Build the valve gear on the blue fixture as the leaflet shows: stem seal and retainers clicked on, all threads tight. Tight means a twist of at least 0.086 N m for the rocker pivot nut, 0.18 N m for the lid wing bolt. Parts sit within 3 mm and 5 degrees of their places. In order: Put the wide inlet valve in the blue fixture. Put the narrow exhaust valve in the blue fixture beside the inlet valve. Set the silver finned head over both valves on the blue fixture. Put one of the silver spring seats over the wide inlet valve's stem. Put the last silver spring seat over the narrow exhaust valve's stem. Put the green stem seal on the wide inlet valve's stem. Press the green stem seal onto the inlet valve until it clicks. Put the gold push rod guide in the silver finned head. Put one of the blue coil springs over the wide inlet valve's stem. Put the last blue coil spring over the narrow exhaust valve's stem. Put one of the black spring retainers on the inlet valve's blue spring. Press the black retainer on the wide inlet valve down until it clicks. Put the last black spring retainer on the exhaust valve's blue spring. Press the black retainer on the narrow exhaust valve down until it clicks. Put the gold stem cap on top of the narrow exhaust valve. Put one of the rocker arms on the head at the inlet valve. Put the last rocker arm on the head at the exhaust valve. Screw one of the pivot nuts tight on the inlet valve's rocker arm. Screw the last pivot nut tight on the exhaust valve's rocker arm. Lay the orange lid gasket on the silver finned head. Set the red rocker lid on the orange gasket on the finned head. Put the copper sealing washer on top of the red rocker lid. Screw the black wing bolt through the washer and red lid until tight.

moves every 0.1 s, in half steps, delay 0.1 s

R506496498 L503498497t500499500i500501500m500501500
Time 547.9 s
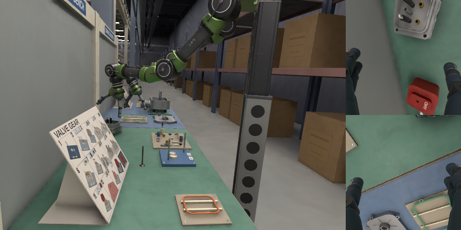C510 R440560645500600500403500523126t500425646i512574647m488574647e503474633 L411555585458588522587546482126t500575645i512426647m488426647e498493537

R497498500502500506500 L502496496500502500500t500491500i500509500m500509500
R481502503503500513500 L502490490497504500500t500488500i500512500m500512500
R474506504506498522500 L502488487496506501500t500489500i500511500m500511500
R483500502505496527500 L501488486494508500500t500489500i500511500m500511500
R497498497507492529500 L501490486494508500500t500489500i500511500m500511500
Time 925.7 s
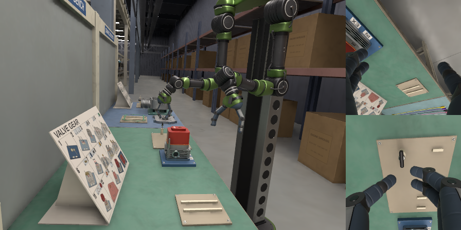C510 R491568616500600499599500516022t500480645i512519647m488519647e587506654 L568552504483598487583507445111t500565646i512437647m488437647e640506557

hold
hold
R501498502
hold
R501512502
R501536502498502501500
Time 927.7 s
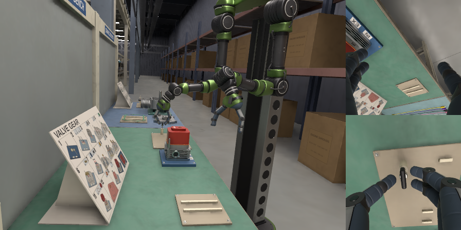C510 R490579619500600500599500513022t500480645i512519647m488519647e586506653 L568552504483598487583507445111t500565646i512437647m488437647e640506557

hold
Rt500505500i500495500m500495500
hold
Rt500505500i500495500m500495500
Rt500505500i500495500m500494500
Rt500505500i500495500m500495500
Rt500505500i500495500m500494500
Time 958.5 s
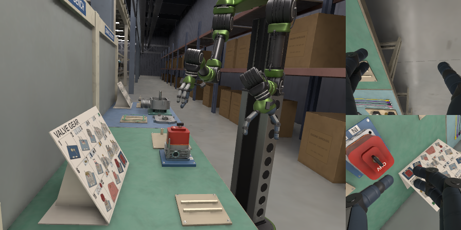C510 R515530521472579446479440423031t500476645i512523646m488523647e563496613 L598552480491598481599507491111t500565646i512437647m488437647e637506561

hold
hold
hold
hold
hold
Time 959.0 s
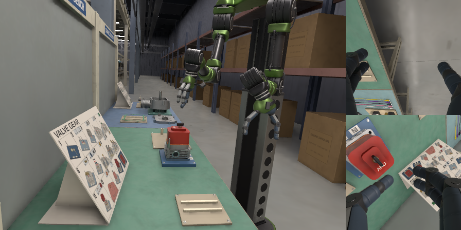C510 R515530521472579446479440423031t500476645i512523646m488523647e563496613 L598552480491598481599507491111t500565646i512437647m488437647e637506561

done
